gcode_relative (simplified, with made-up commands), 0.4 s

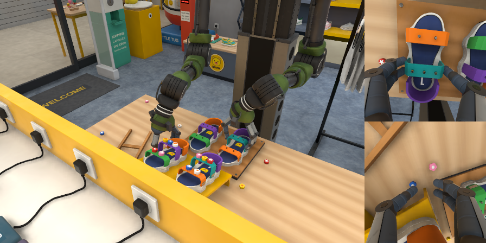R 535 -84 44, -10 2 -99, -97 22 10, 31, tips 0 -24 145, 12 24 147, -12 24 147. L 374 123 59, 14 1 -99, 0 -100 -1, 68, tips 0 41 143, 12 -44 146, -12 -44 145. Base. Camera 1102 438 691, -64 -51 -57, -60 80 -3

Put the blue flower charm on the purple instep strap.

T1 G91 G1 X0.8 Y0.1 Z-0.5 A0.0 B0.0 C0.0 S31.6
T2 G91 G1 X1.0 Y-0.3 Z13.1 A0.1 B-0.1 C0.0 S53.9
